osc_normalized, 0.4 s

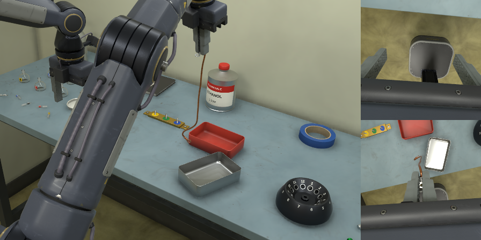R 632 -131 1227, 26 3 -97, -17 -98 -8, 5. L 486 148 1049, 0 0 -100, 0 -100 0, 110. Camera -179 -572 1576, 74 44 -51, 54 -84 5

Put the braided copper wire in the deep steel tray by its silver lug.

[0.037, -0.317, 0.016, -0.024, -0.034, -0.047, 1.00, 0.000, -0.002, 0.000, 0.000, 0.000, 0.000, -1.00]
